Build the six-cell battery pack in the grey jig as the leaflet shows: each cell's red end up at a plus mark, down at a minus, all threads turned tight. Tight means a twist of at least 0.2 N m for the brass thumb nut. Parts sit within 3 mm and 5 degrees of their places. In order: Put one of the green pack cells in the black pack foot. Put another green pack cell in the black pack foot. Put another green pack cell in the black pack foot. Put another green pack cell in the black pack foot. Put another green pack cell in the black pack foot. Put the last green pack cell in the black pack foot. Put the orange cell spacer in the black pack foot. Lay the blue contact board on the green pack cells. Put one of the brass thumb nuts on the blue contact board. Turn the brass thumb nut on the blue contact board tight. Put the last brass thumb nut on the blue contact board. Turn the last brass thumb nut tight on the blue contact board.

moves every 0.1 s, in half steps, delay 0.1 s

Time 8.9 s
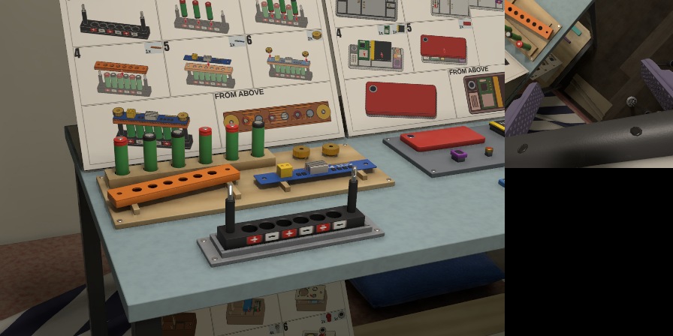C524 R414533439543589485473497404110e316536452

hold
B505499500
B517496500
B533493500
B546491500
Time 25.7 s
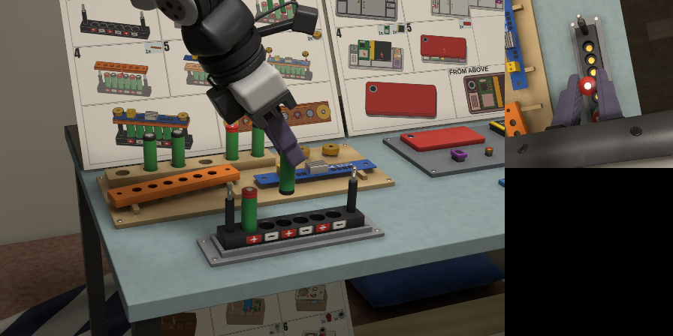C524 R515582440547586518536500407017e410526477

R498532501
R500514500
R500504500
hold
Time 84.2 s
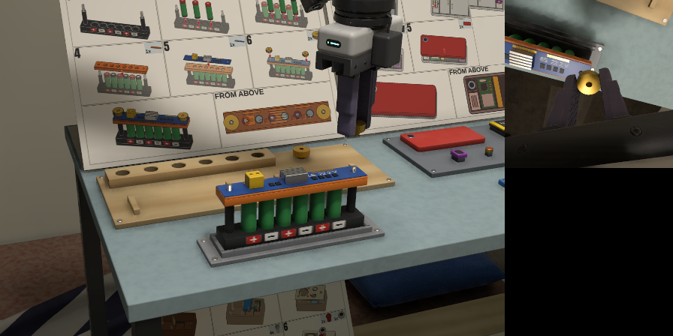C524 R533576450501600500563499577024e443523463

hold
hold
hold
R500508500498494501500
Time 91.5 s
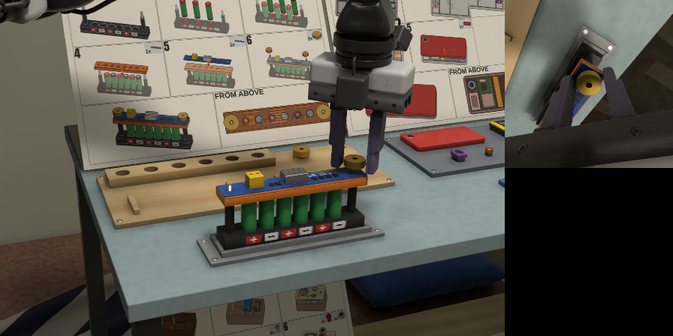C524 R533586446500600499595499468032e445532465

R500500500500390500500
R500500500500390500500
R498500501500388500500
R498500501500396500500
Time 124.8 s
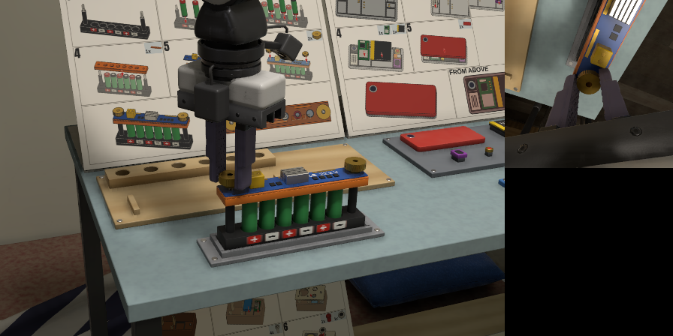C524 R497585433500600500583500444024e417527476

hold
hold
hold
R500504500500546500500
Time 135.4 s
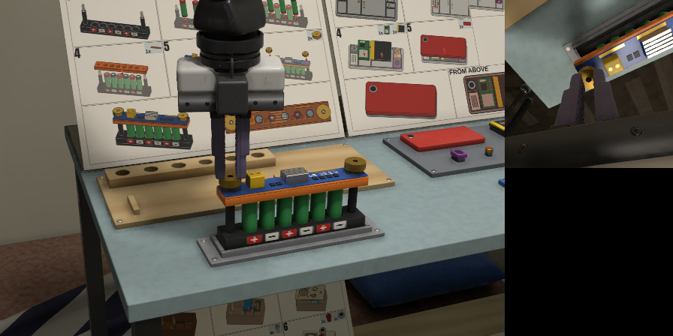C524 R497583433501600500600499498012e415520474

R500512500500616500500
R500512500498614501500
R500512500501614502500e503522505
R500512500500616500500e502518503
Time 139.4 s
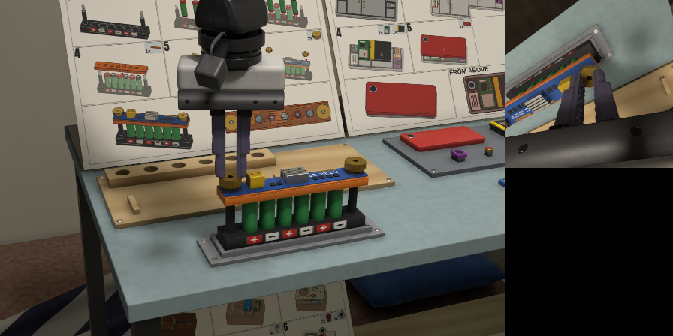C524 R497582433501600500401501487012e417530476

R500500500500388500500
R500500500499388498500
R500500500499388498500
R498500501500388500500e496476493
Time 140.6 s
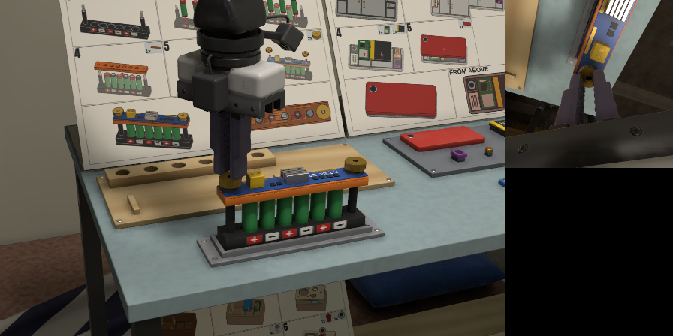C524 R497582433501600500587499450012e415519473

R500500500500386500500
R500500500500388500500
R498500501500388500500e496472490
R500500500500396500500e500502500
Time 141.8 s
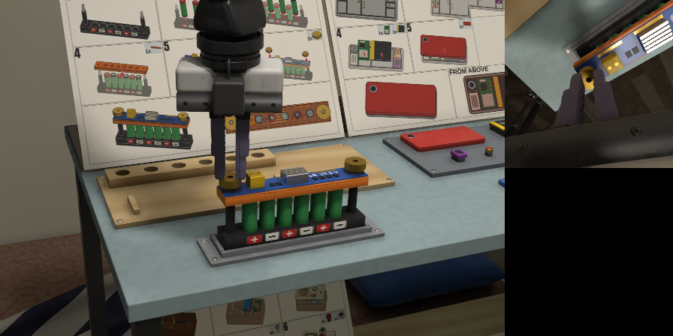C524 R497583433501600500599499488012e416523475

R499512498501616502500
R499512498501616502500
R499512498498614501500
R500512500498614501500
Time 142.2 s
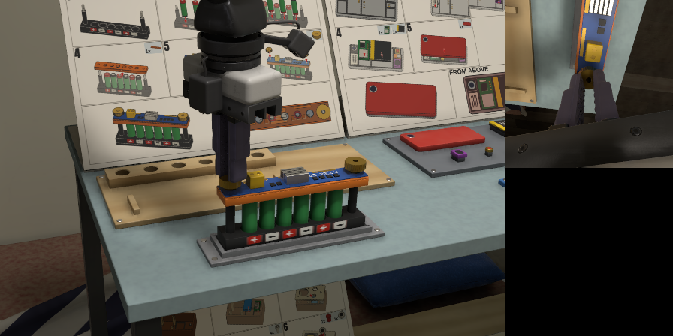C524 R497583433501600500558500419012e417528476

R500512500501616502500
R500512500501616502500
R500512500500616500500
R500512500500616500500
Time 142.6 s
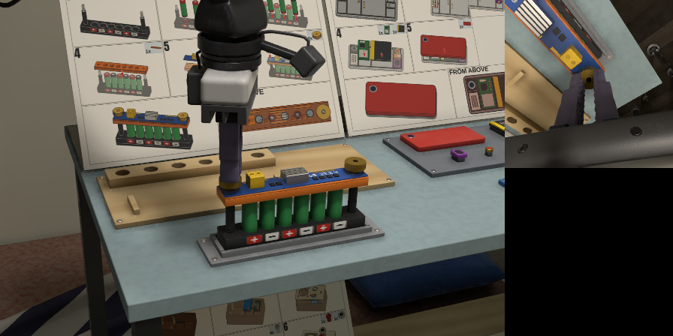C524 R497583433501600500479500402012e417533476

R500512500501614502500
R500512500501614502500
R500512500500616500500
R500510500500616500500e506532501
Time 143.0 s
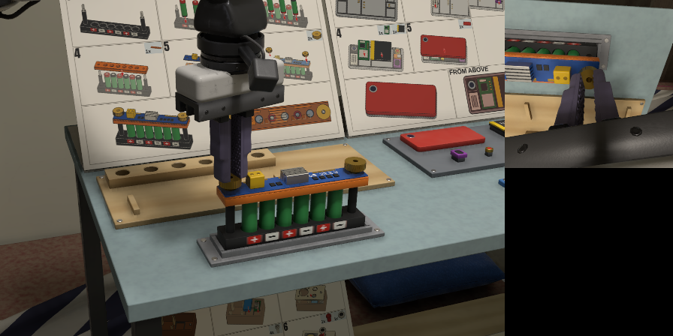C524 R497583433501600500414501449012e418537477

R500510500501614502500e506528501
R501510502501614502500
R501510502500616500500e497490499
R501510502500616500500e497486499
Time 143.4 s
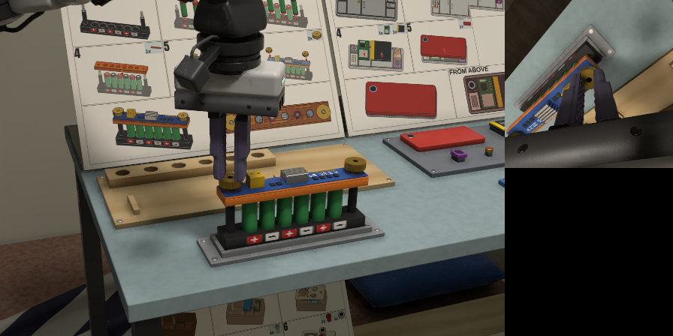C524 R496583433501600500404501529012e419541477

R501510502500616500500
R501510502500614500500
R503510501501614502500
R503510501501616502500
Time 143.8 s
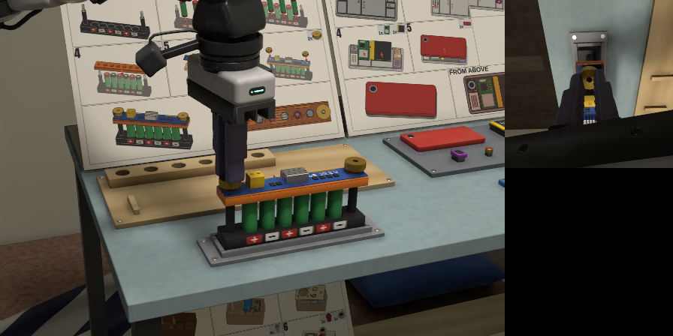C524 R496583433501600500457500590012e418540477

R503510501500616500500
R503510501500608500500
R502510499500568500500
R502510499500528500500
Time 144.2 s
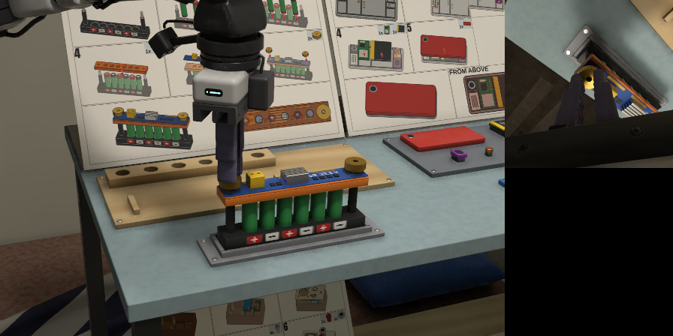C524 R496583433500600500532500595012e419543477

hold
hold
R502502499
R502496499500494500500
R502494499500454500500
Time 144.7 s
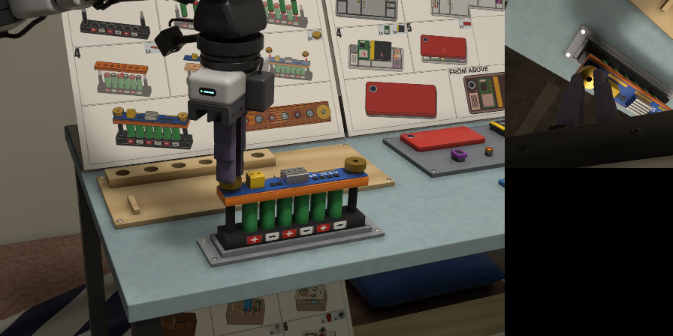C524 R496583433500600500537500593012e419543477

R500496500500412500500e493456497
R499500503500392500500
R499500503500388500500
R500500500500388500500
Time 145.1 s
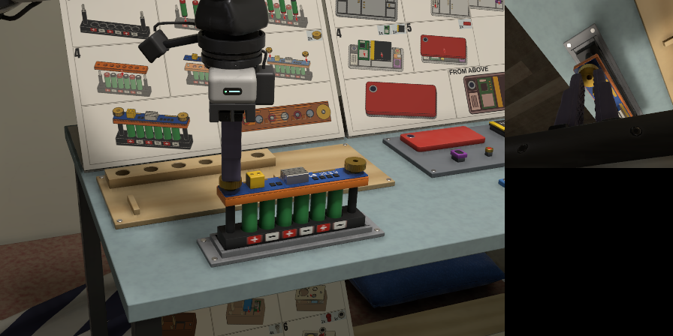C524 R497583433500600500485500599012e418536477

R500500500500388500500e493470497
R500500500500388500500
R498500501500388500500
R500500500502388499500
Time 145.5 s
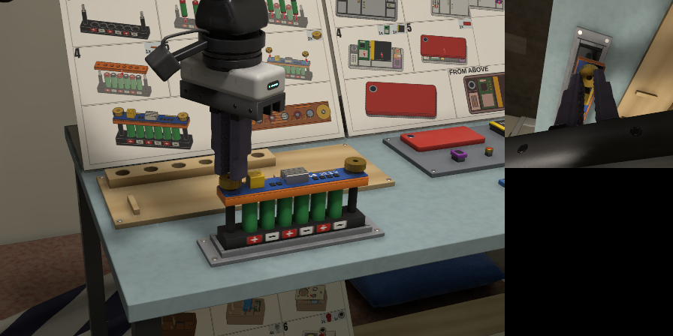C524 R497583433500600500417500556012e417530476

R500500500502388499500e496486498
R500500500499388498500
R500500500499386498500
R500500500500386500500
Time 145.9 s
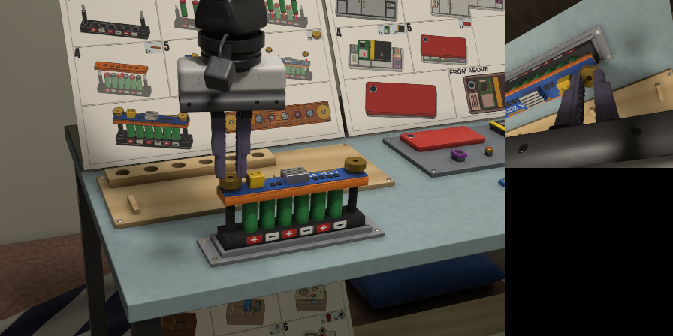C524 R497583433500600500403500477012e416526475

R500500500500388500500
R500500500500388500500
R500500500500388500500
R500500500500388500500e498488497
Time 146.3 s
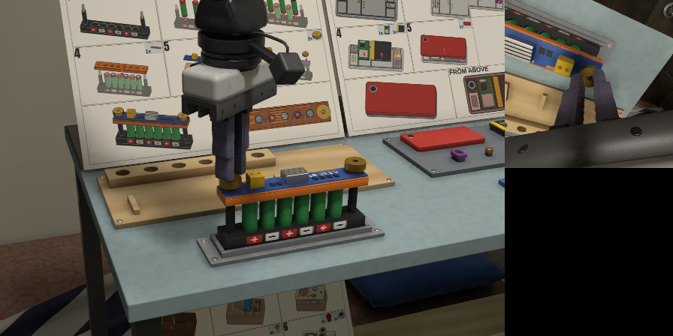C524 R497583433500600500452500412012e416520473

R500500500502388499500e496508505
R500500500502388499500e499514506
R500500500500388500500
R500500500500388500500e499506503
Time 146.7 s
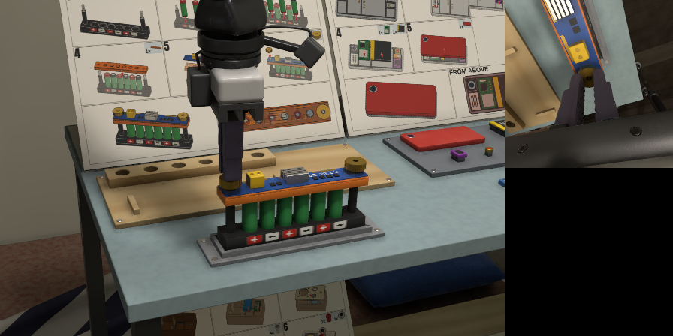C524 R497583433500600500532500405012e416519473

R500500500500388500500
R500500500500388500500e499494498
R500500500502386499500e499506503
R500500500502386499500
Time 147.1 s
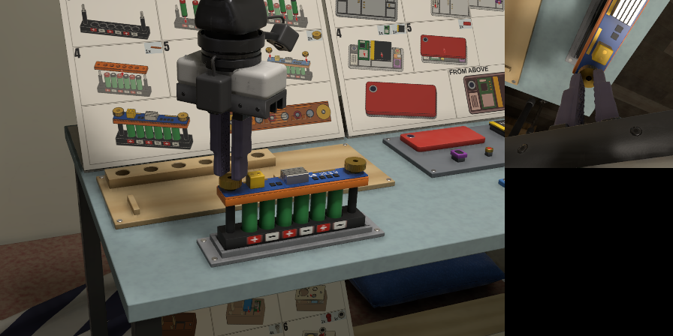C524 R497583433500600500591500460012e415518473

R501502502500388500500
R500500500500388500500e500500500
R500500500500396500500
R500510500500434500500e499506503
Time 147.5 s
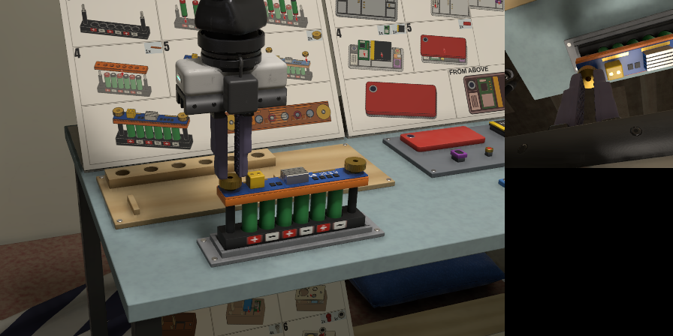C524 R497583433501600500591499541012e415517473

R500514500500482500500
R499512498500542500500
R500512500500588500500
R499512498498610501500
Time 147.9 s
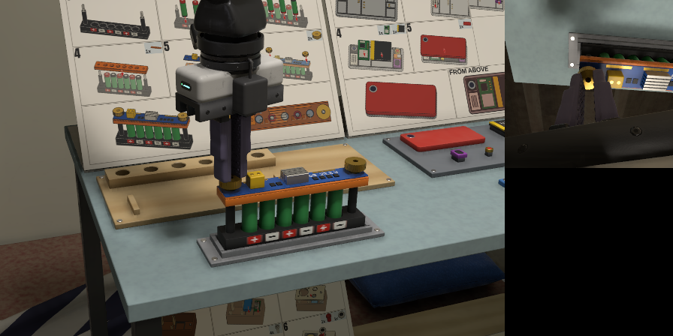C524 R497583433501600500583499556012e416519473

R499512498498616501500
R499512498500616500500
R499512498500616500500
R499512498501616502500
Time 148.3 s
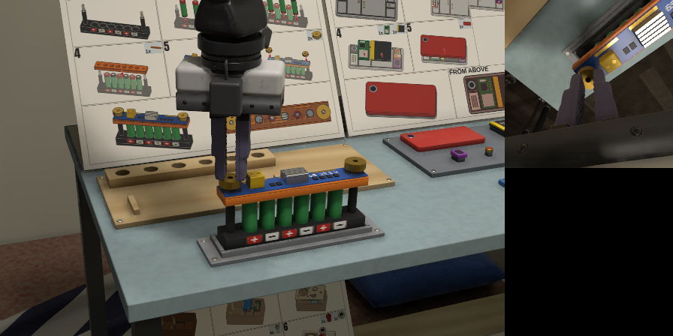C524 R497583433501600500598499478012e416525475

R497512499501616502500
R498512501498616501500
R498512501498614501500
R500512500500614500500
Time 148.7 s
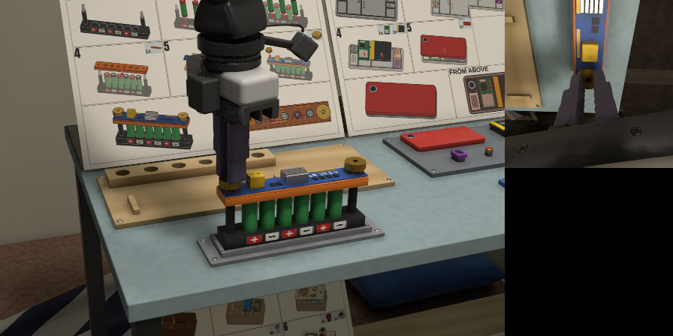C524 R497583433501600500549499413012e417530476

R500512500501616502500
R500512500501616502500
R500512500500616500500
R501512502500614500500
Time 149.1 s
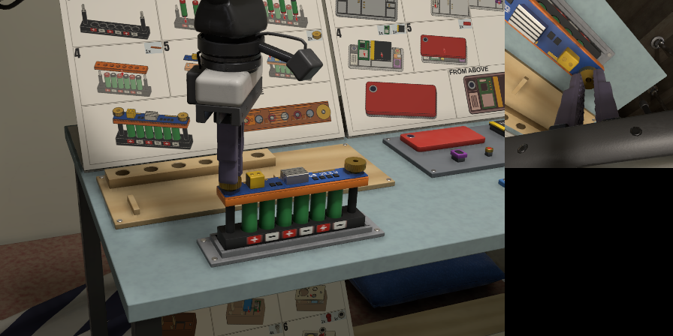C524 R497584433501600500469500405012e418534477

R501512502500614500500
R501512502501616502500
R501512502500616500500
R501512502500614500500e506530501
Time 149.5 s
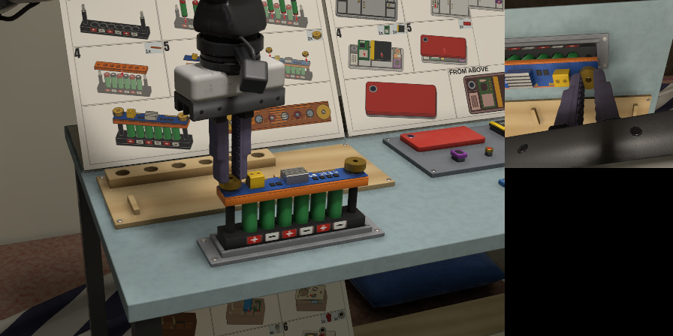C524 R496584433500600500409500459013e418538477

R503512501500614500500
R503512501500616500500e502502499
R503512501500616500500e499486498
R503512501500614500500e496494500
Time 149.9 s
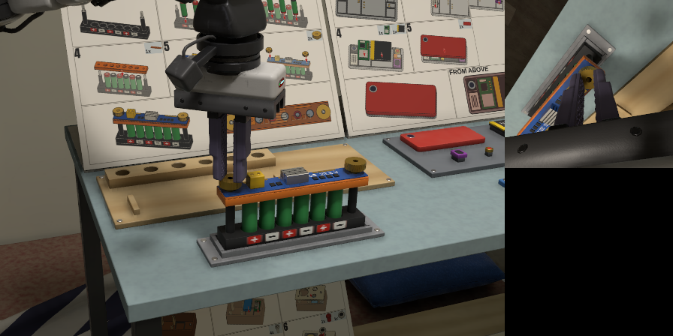C524 R496584433501600500408501539013e419540477

R503510501500614500500e498508501
R503510501500616500500e501518502
R503510501500616500500e503520501
R502510499500616500500e506522501
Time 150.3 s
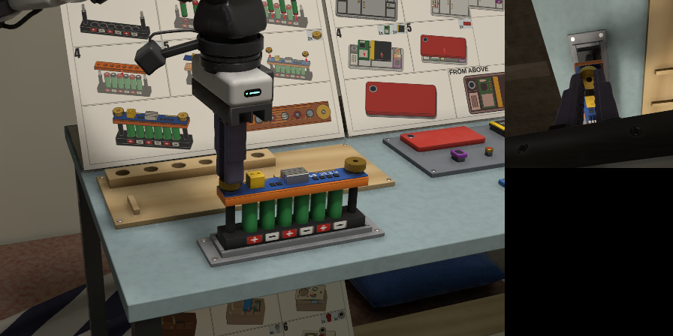C524 R496584433500600500467500594012e419540477

R502510499500608500500e503520501
R502510499500568500500e504514500
R501510502500526500500e500508500
Re500506500
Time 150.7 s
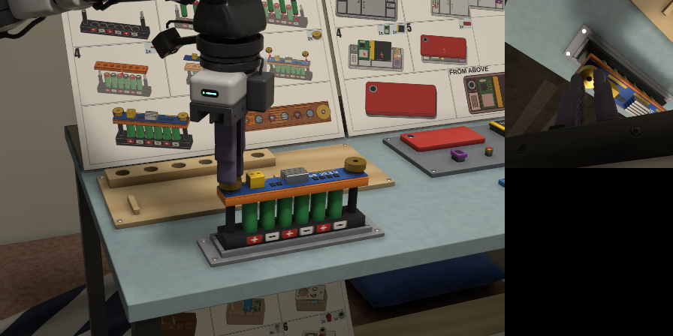C524 R496584433501600500535500594012e419543477

R500510500
hold
hold
R500502500
R500496500500494500500
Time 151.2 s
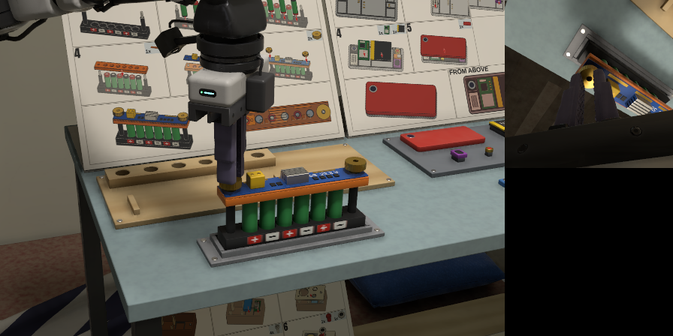C524 R497584433501600500537500593012e419544477

R500494500500458500500
R500496500500418500500
R501498502500396500500
R501500502500392500500
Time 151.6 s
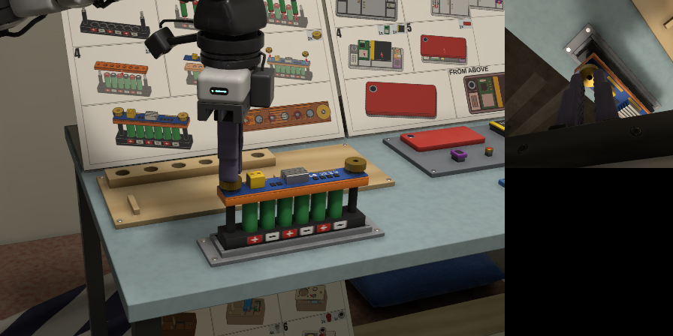C524 R496583433501600500508500600012e419542477

R500500500500392500500
R499500498500394500500
R500500500500394500500
R501500502500392500500
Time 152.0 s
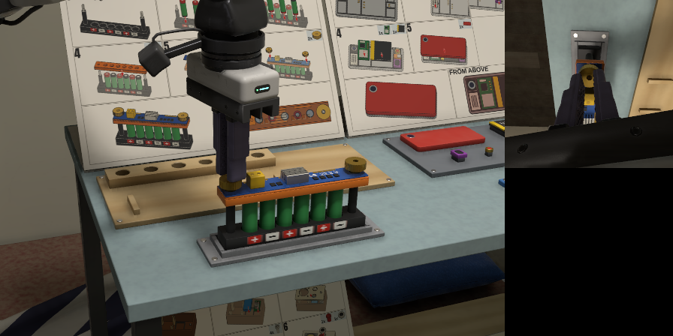C524 R497583433500600500434500575012e418538477

R498500501500392500500
R500500500499394498500
R500500500499394498500
R500502500500400500500
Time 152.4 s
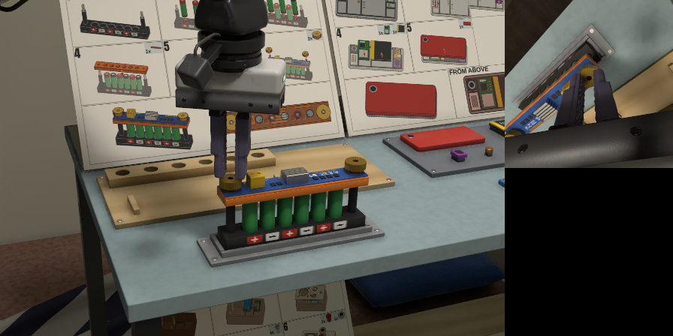C524 R497583433501600500400501507012e418534477

R498510501500436500500
R500516500500484500500
R500512500500540500500
R500512500500584500500
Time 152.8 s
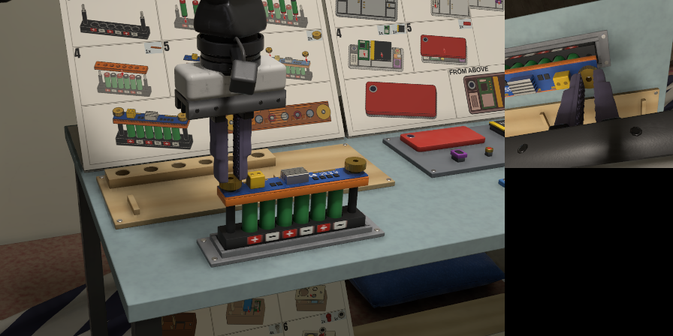C524 R497584433501600500408501461012e417531476

R500512500500606500500
R500512500501610502500
R500512500501610502500
R500512500500610500500
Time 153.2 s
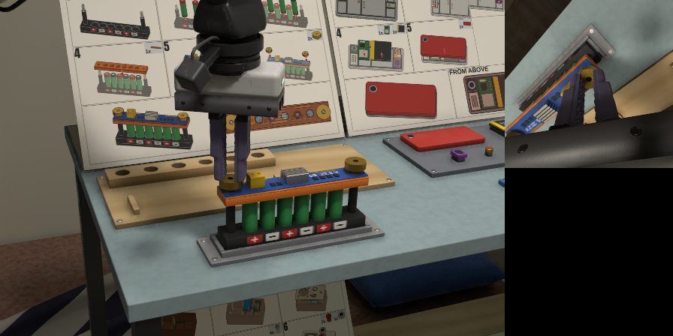C524 R497584433501600500404501527012e418535477

R500512500498610501500
R500512500501610502500
R501512502501610502500e506528501
R503512501500610500500
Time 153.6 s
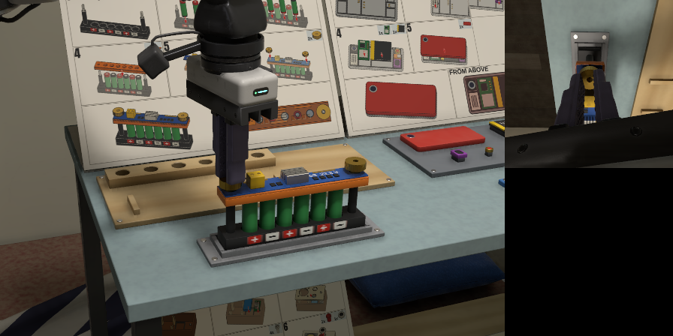C524 R496584433501600500452500588012e418538477

R498512501501610502500
R498512501500604500500
R500512500500568500500
hold
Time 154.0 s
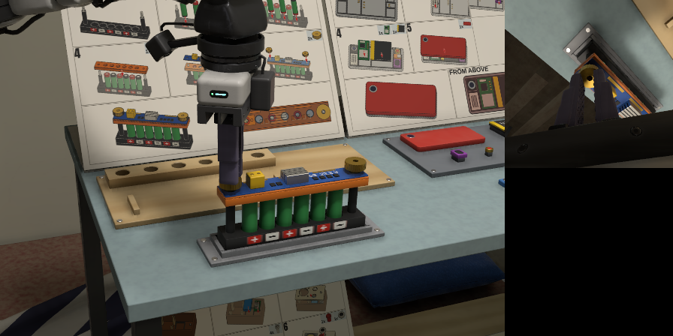C524 R497584433501600499527500596012e419542477

hold
hold
R503504501
R503496501500496500500
R503494501500456500500
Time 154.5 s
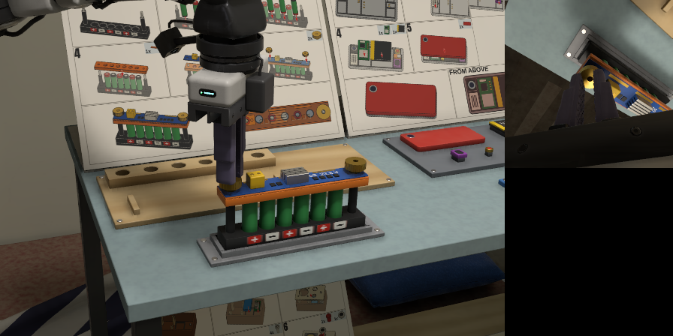C524 R496584433500600500537500593012e419542477

R500496500500414500500
R498500501500394500500
R500500500500390500500
R500500500500388500500
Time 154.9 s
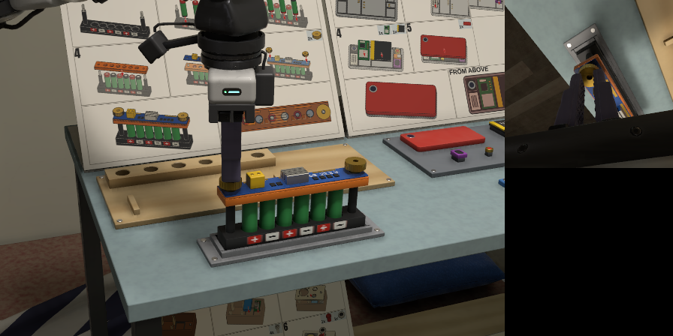C524 R497583433500600500486500599012e419539477

R500500500500388500500
R498500501500388500500
R500500500500390500500
R500500500500390500500
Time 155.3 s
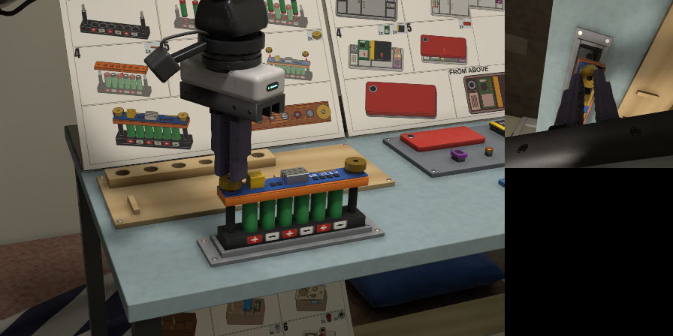C524 R497583433500600500418500557012e418535477

R501500502500388500500
R498500501500388500500
R500500500502388499500e496482498
R500500500502388499500
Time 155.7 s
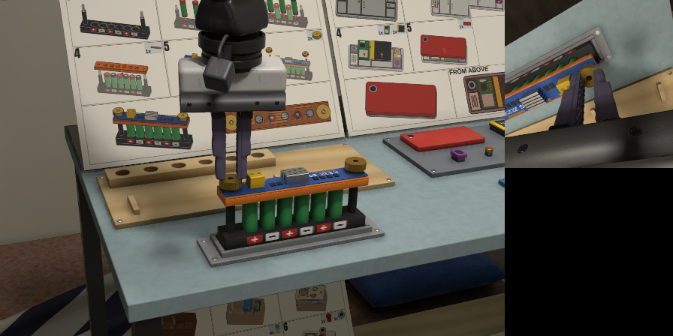C524 R497583433500600500402500478012e417530476

R500500500499390498500
R500500500499390498500
R500500500500388500500
R500500500500388500500
